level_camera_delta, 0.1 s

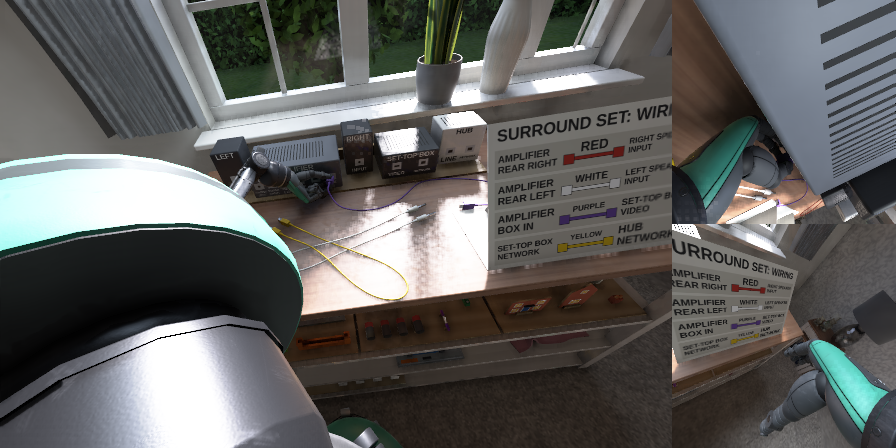R 393 259 179, 0 100 0, 78 0 63, 96, tips 15 -12 123, 21 106 124, 4 106 125, -13 107 122, -28 104 102. L -78 461 655, 92 8 38, 9 -100 -1, 8, tips 13 -37 123, 23 -60 125, 2 -59 124, -10 -43 56, -22 -42 51. Base. Head 52 40. Camera 517, -8 70 71, 99 12 0

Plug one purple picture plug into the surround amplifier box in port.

R500500501500500500500 L499498500501499500492t505484494i499510497m503509496r500500500l500500500 B500500500
